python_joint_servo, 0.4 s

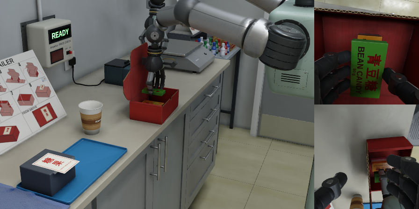R joints 116 15 -137 50 -66 58 -57, 693 -216 1134, -4 26 -97, -100 -9 2, 56, tips 0 -37 145, 23 36 147, 0 36 147, -23 36 147. L joints 103 -14 -122 50 -71 31 71, 614 -67 1005, 0 2 -100, -9 100 2, 42, tips 0 30 145, 23 -29 147, 0 -29 147, -23 -29 146. Torso joints 802. Base. Camera -88 1413 1598, 39 -84 -37, -90 -43 2
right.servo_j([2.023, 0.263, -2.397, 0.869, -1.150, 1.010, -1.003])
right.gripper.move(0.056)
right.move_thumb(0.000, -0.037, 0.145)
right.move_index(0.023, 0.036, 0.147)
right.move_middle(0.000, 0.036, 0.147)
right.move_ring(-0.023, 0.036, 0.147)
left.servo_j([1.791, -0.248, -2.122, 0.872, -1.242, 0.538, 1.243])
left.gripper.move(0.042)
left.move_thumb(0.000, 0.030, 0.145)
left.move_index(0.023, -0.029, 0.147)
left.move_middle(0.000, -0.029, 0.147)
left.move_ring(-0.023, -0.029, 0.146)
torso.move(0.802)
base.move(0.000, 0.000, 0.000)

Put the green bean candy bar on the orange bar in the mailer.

right.servo_j([2.022, 0.262, -2.400, 0.866, -1.149, 1.013, -1.005])
right.move_thumb(0.000, -0.038, 0.145)
right.move_ring(-0.023, 0.037, 0.147)
left.servo_j([1.768, -0.247, -2.126, 0.868, -1.227, 0.520, 1.244])
left.gripper.move(0.027)
left.move_thumb(0.000, 0.020, 0.143)
left.move_index(0.023, -0.022, 0.146)
left.move_middle(0.000, -0.023, 0.146)
left.move_ring(-0.023, -0.023, 0.145)
